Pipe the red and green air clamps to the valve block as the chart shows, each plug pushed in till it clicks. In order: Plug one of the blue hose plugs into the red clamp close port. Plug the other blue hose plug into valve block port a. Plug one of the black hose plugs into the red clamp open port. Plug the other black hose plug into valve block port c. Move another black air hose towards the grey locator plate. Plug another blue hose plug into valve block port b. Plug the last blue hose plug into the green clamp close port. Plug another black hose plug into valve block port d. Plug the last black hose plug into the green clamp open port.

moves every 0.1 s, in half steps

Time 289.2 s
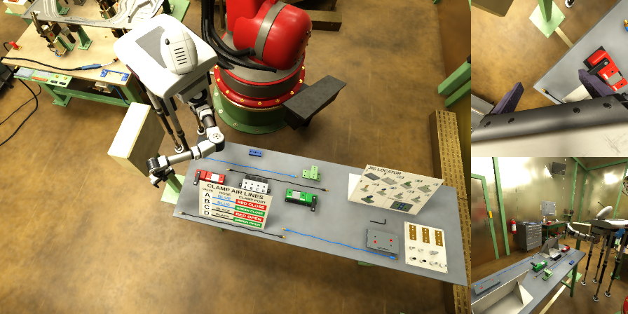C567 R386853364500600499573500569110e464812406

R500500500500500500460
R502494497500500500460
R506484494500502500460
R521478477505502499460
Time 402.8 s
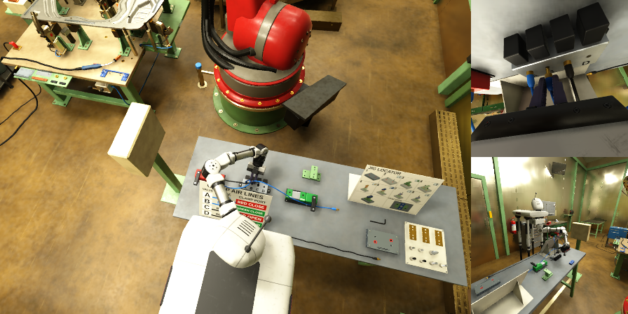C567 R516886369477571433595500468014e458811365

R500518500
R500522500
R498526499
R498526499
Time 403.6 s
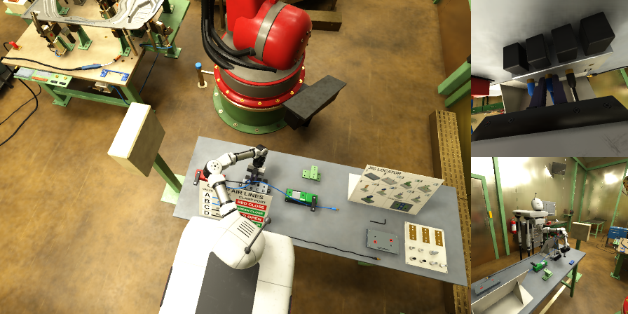C567 R516890369477569432595500468014e460814366

hold
R498516499
R498506499
R498502499
R500498500
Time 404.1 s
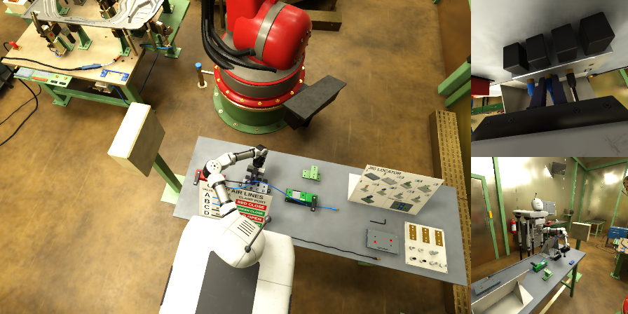C567 R516890369477570432595500468013e459814365

hold
R500498500
hold
hold
R500498500500500500513
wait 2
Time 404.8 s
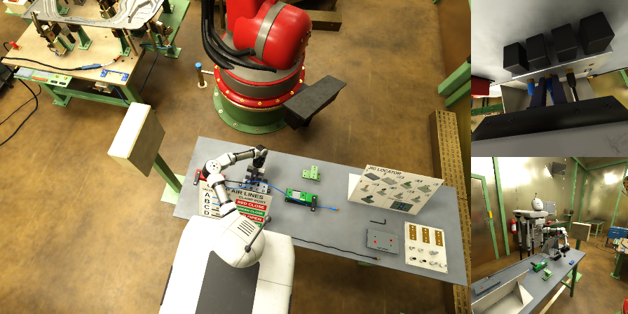C567 R516890369477571433595500468013e458813365

hold
hold
hold
R501496505
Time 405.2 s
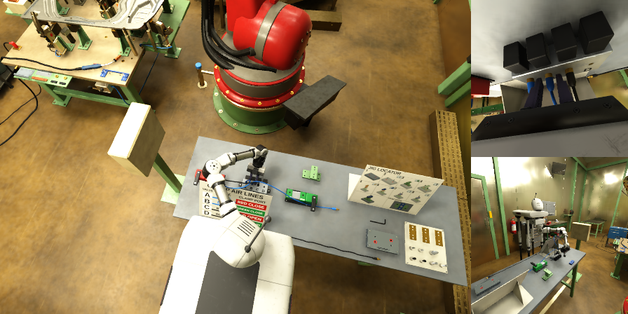C567 R516889369477571433595500468026e458813365

R503486514
R515470525504500498500
R532452536508500495500e521470508
R557446529518498490504e522456506
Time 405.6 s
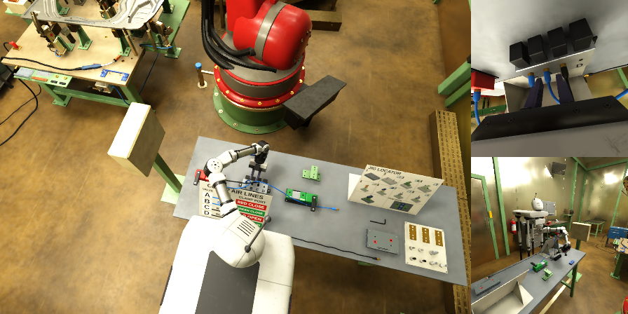C567 R520883374479573435595499468026e461810366

R584454508532498482500e507456500
R599466487542500476500e500460496
R603472475546502474500e499460495
R605480469547504472500e505464496
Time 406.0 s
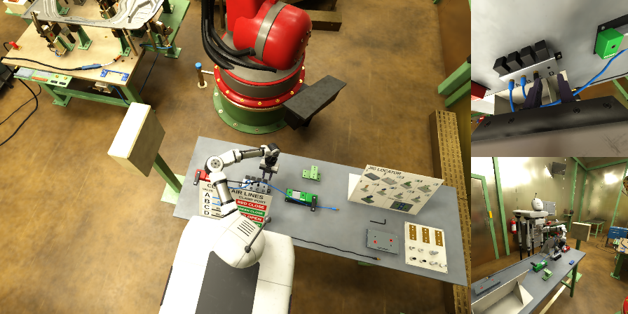C567 R541875372493592461594493466030e463801366

R606484467547506472500e514464499
R606488463547508472500e524468503
R607488461545510471500e534472506
R607492461544514468500e542476508
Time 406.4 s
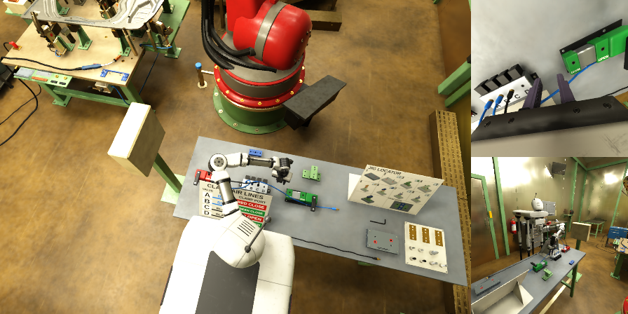C567 R563872365511599493589487457030e468794366

R607494461543518467500e552478510
R607496457540522468500e562488514
R607498457537526469500e565498516
R605502456534530467500e565512516
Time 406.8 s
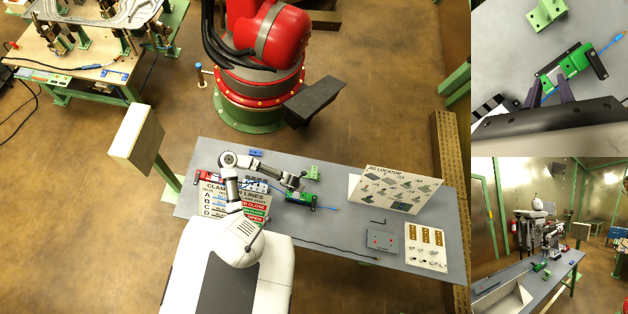C567 R583871357530594514579484441030e480791369

R605504456531534467500
R603506456528538468500
R601510455523542469500
R597514458519546472500
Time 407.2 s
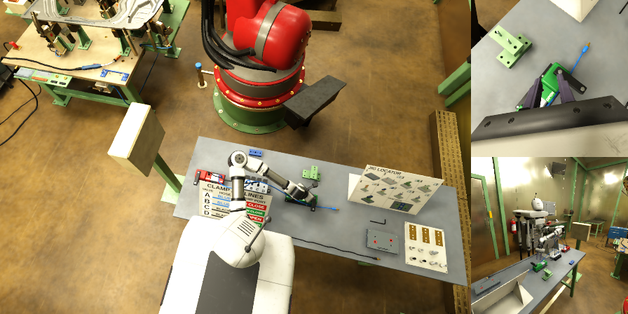C567 R604871348554581520557482419030e493798372

R595516459517548475500
R591522461514550480500
R589526460514552485500
R588532462512554491500
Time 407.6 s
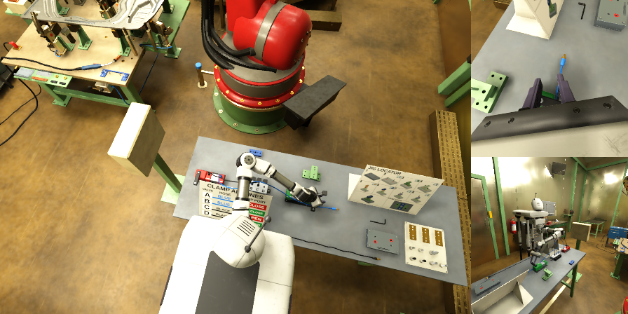C567 R626876338571570504518487402030e505805373

R585538462513554498500e595470482
R580544466514550504500e613446467
R572548469515542509500
R558546476514528511500
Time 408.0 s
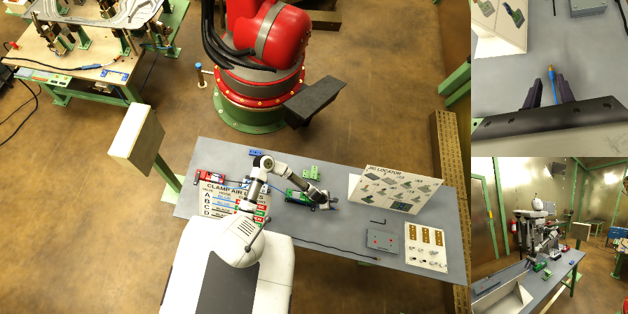C567 R642885331566574488485497401030e527797367

R541538485511516509500
R520530493506506506500
R508516498
R503508499
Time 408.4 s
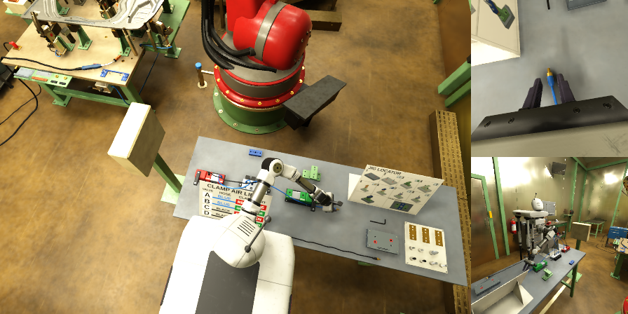C567 R646890330563576488481500402030e538795361

hold
hold
hold
R506516501
R513532501
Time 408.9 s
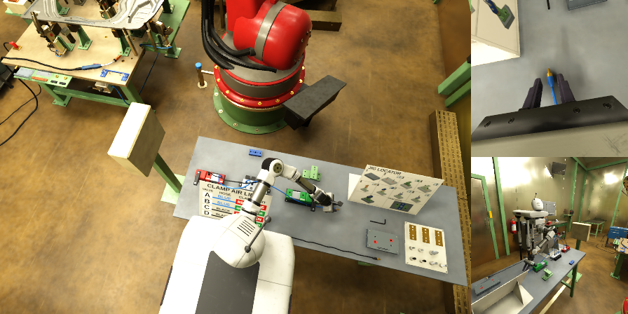C567 R646891330563576488481500402030e538796361

R517544499
R514542499
R510534499
R505522499
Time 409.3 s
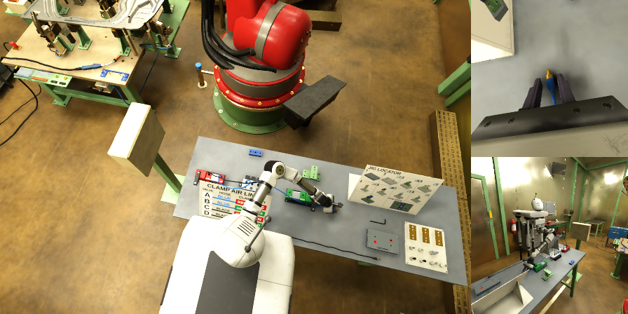C567 R649899329563576488481500402030e542804361

hold
hold
R500500500
R500500500500500500470
hold
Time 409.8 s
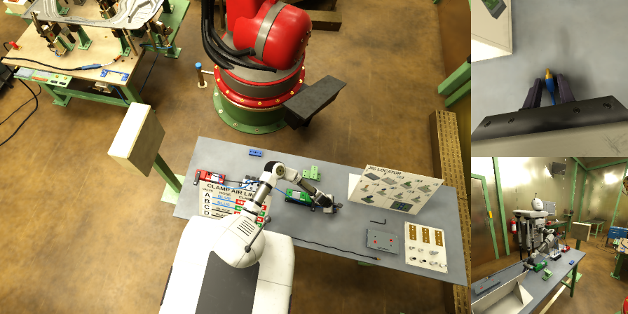C567 R650901329563576488481500402030e542805361

hold
hold
hold
hold
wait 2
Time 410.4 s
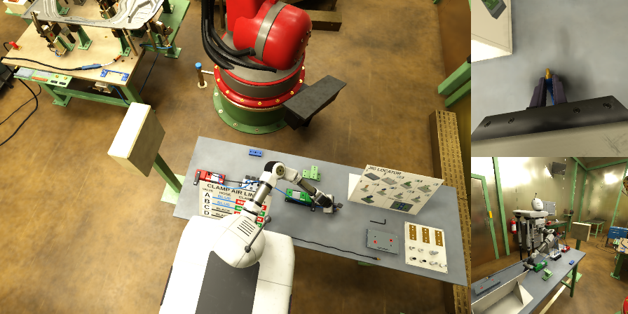C567 R650901329563576488481500402013e542805361

R500486500
R497472493
R486470461501500503500
R474478426502500508500
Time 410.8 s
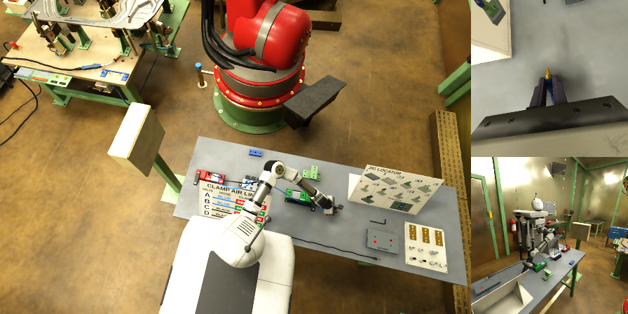C567 R648896324562577488481500402013e541802361

R461480405502502520500
R453476402501502533500
R448474411503500546500e543446458
R447472422503502553500e541470462
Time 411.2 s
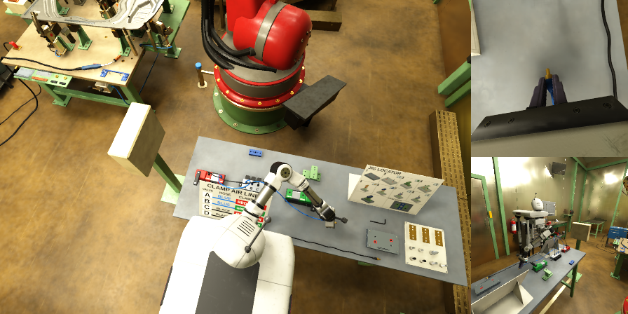C567 R638891305541590489481497402013e548793355

R449472437503504558500
R455472447504506560500
R458472454504506560500e554504453
R459472459504506560500e557508448
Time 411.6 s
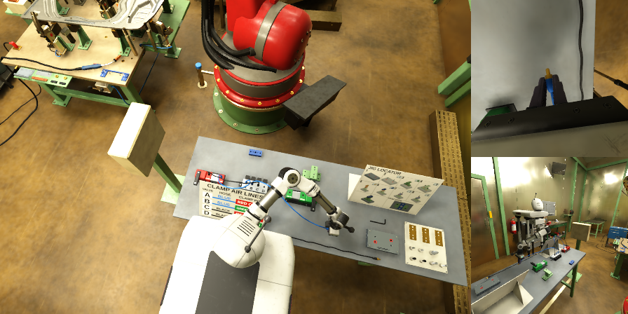C567 R629886295501600491480492402013e557792347

R462470466503506558500e556512445
R466472471503506558500e559522440
R471472474503508558500e559532435
R473470479503508558500e556534433
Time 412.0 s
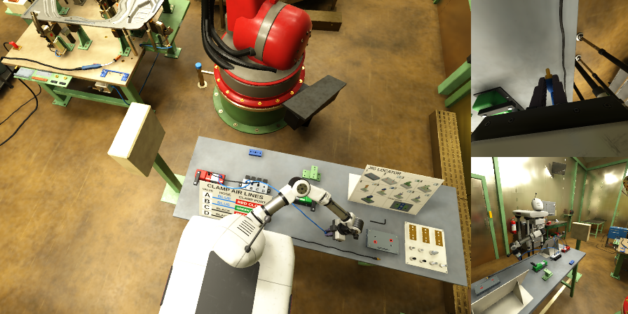C567 R622880289461592494480485403013e569796335

R465464496505498550500e534518455
R456456516508486537500e506496490
R445454546512474519500e469470537
R437460570513464505500e436466576
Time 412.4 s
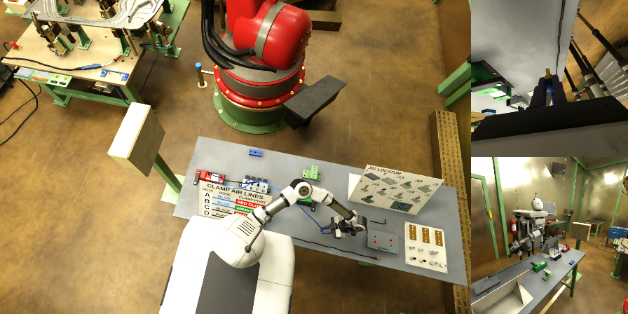C567 R612872294443582493495489401013e570796333

R437468586514458504500e423476587
R439478591512458507500e424482576
R440486592509460512500e430484563
R442492593506460517500e436490553
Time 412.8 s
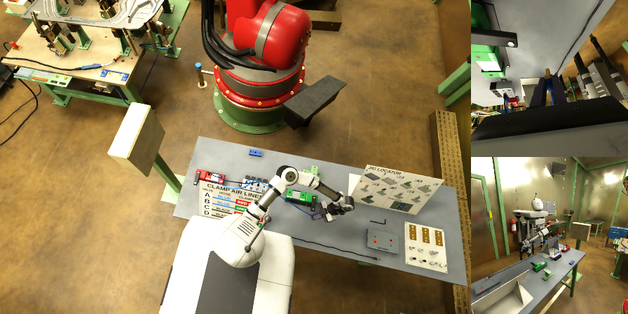C567 R601868311443580484522496402013e554791349

R444500595502460520500e442502547
R445506596499460521500e443512545
R448512595497460521500e448520541
R451516594492458521500e449528539
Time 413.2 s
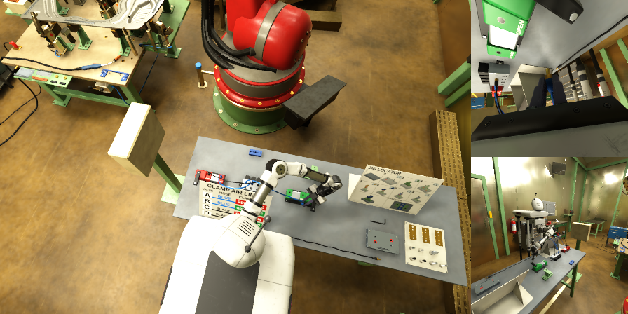C567 R589868330439571466549501413013e542792358

R453524591490456517500e447534538
R455530587490454513500e443540538
R460536579494456506500e434546537
R467538567497458501500e430550535
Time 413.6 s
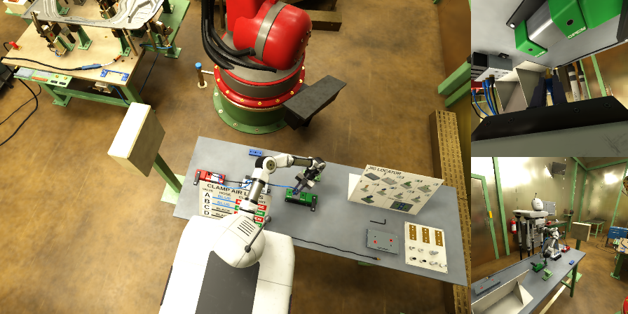C567 R579875350450563441577501436013e530801366

R478540545499468497500
R488536523502480497500
R498524508
R499512502501498498500
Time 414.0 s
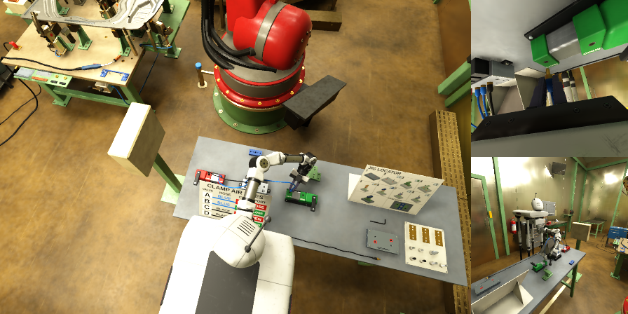C567 R577881355459564435584500446013e522807370

hold
R500502500
hold
hold
hold
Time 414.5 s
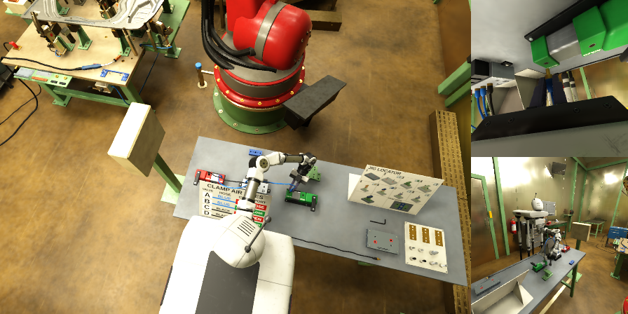C567 R577882355459564435584500446013e522807370

R500508500
R500514500
R500518500
R502518501
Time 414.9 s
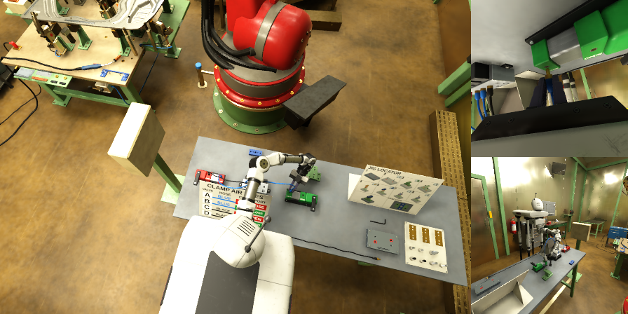C567 R577884355459564435584500446013e522809370

R500518500e508504498
R500520500e505508499
R500524500e505508499
R500528500e503514499
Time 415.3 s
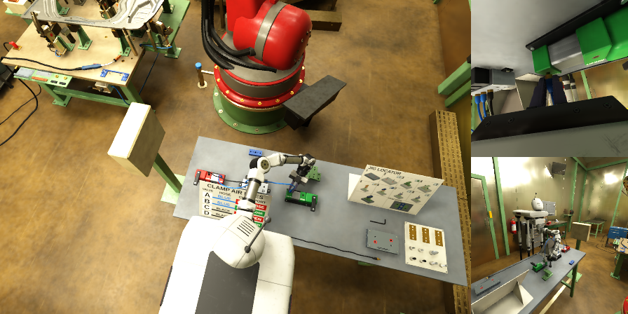C567 R577887355459563435584500446013e524811369

R500530500
R500532500
hold
hold
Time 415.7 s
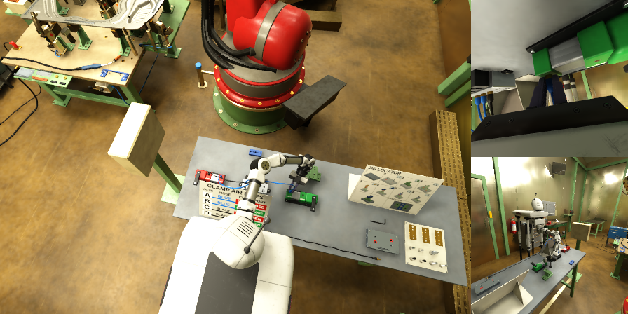C567 R577889355458562434584500446013e525813369

R500516500
R500508500
R500502500
R500498500
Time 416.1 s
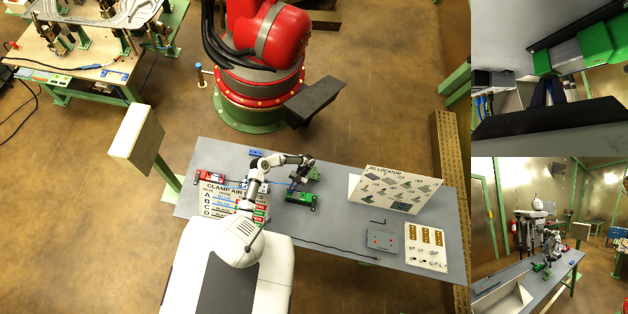C567 R577889355458563435584500446013e524812370

hold
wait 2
R502498501500500500513
hold
hold
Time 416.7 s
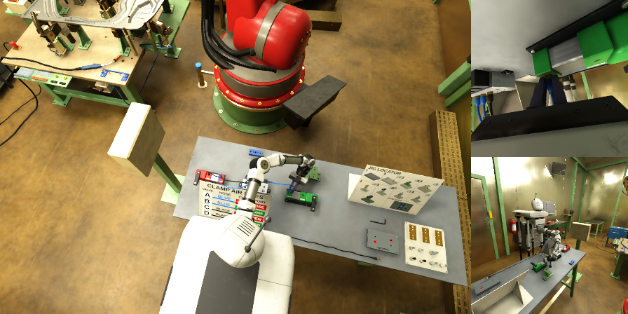C567 R577889355459564435584500446013e523812370

hold
hold
hold
R502496504
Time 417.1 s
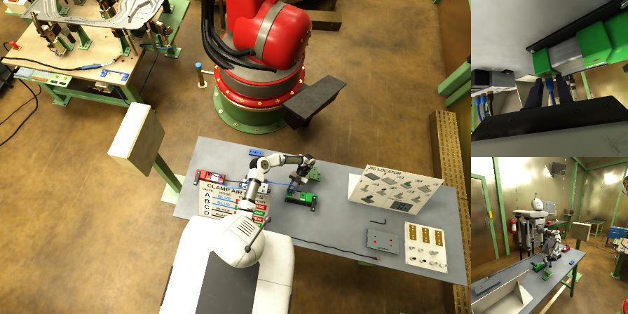C567 R577888355459564435584500446026e523812370

R508486514
R517474522506496501500e513478494
R527466525516488505500
R529464517527480509504
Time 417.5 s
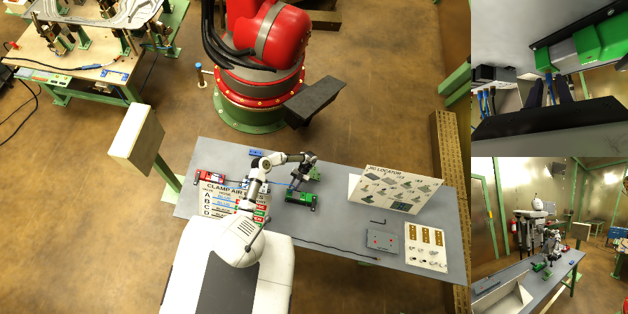C567 R580883359460567437586504450026e526808369

R526470504536472514500e493454496
R518474492541468517500e489454498
R515478486543468518500e491452495
R514482480542468520500e494462494
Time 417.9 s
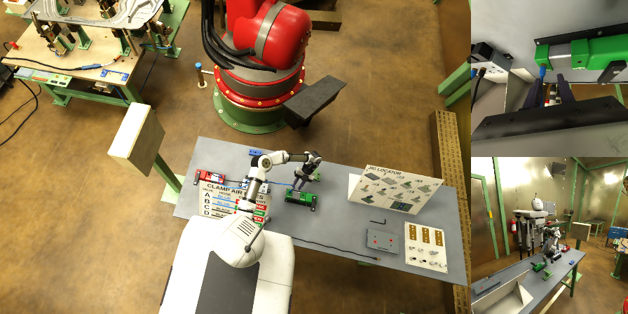C567 R585878358464578449593525473030e524798368

R510482476541466522500e500466493
R506484474540466524500e504474493
R503484472537466527500e513476489
R500486465536466529500e518486490
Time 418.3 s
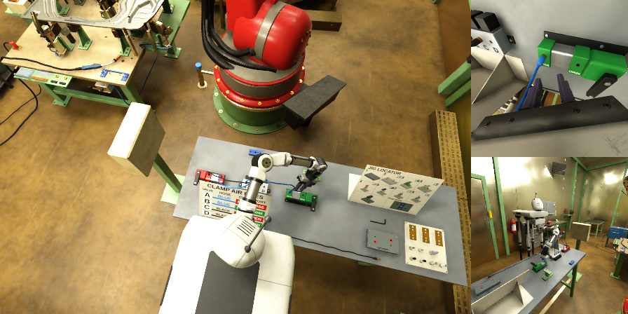C567 R586874353461584463590544506030e525792366

R496488460535468530500e525482485
R491490453533466531500e527486486
R485492447532466533500e526492488
R478496440531466535500
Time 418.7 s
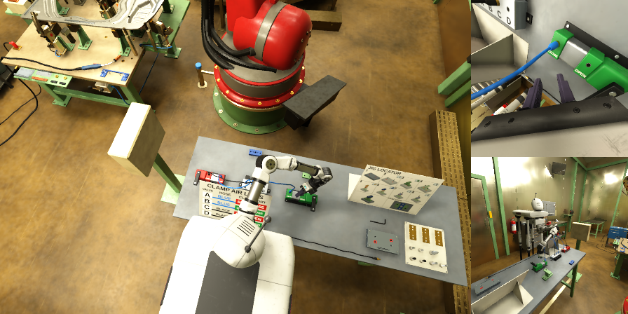C567 R585872343450582473573557538030e530790363

R472498434531464535500
R464502427532464533500e518502492
R455506420530464532500e514508497
R446512414533466531500e509516501
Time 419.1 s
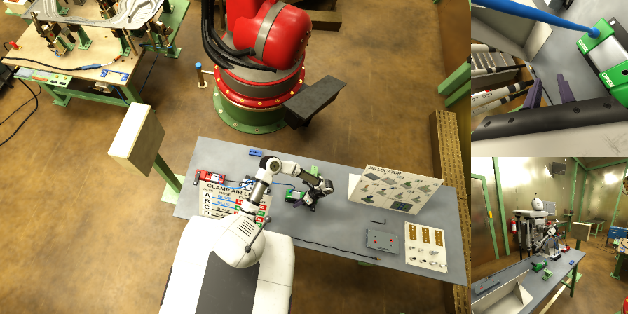C567 R579872330440576476549559563030e535789361

R440516413536468529500e511510497
R434520412540472524500e513516498
R429522416542476520500e517510494
R426526421546482516500e527518490
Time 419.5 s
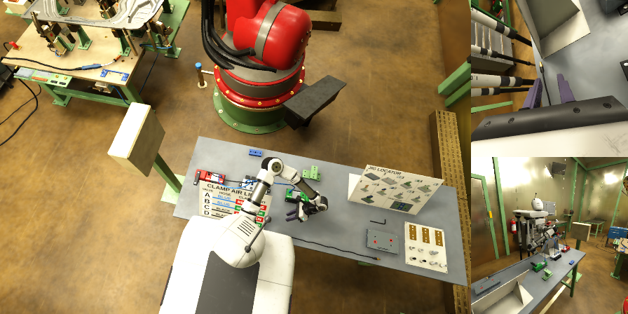C567 R564877310430569482520543588030e538791361

R427530426549490511500e540506480
R428534436549498504500
R435538449546506497500e559508463
R446538466536510494500e550526471
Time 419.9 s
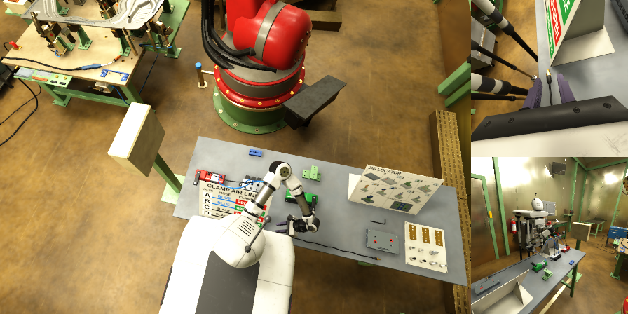C567 R549884296428569505517511598030e548793355

R465538481522510494500
R480530495511506497500
R491518499
hold
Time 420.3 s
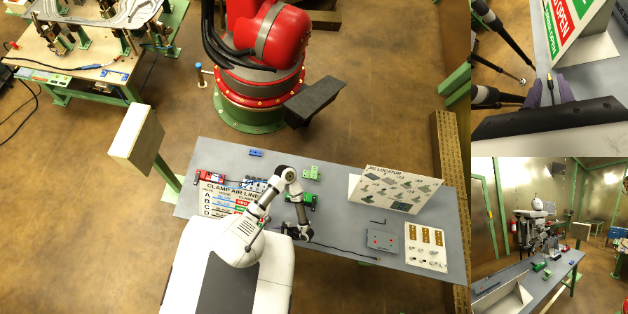C567 R544890294430570516522500598030e553797352

R500502500
hold
hold
R495518497501500498500
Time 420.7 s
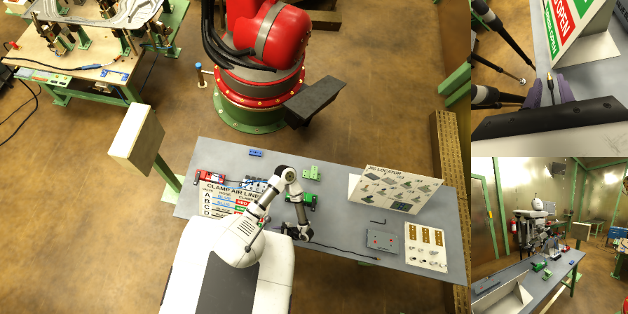C567 R544890294430570515522500598030e553797352

R491538495
R489548496
R489546498498500499500
R490536501e507518497
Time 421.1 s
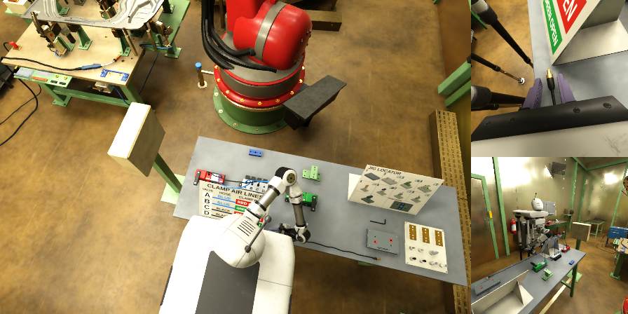C567 R542900293431570515522500598030e555804352

R492524502e504510498
R497512501
hold
hold
R500500500500500500470
